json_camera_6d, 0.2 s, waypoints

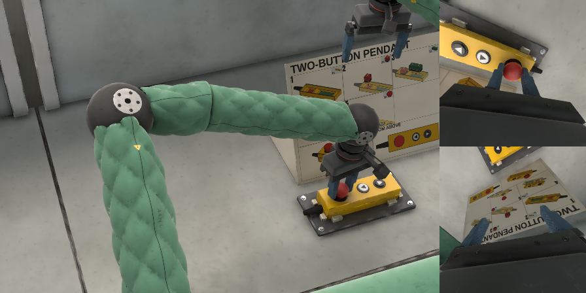R 340 -207 1469, -4 69 72, -99 9 -14, 110. L 276 98 1506, -4 69 72, -88 33 -36, 36. Camera 1222, 3 -69 -72
{"right": {"position": [0.340, -0.207, 1.469], "rotation": [0.163, 0.719, -0.676, -0.986, 0.092, -0.140], "gripper": 0.110}, "left": {"position": [0.276, 0.098, 1.506], "rotation": [0.481, 0.646, -0.593, -0.876, 0.326, -0.356], "gripper": 0.036}}

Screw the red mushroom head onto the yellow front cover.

{"right": {"position": [0.340, -0.207, 1.469], "rotation": [0.163, 0.716, -0.678, -0.986, 0.096, -0.136], "gripper": 0.110}, "left": {"position": [0.276, 0.099, 1.507], "rotation": [0.305, 0.696, -0.650, -0.952, 0.196, -0.237], "gripper": 0.026}}
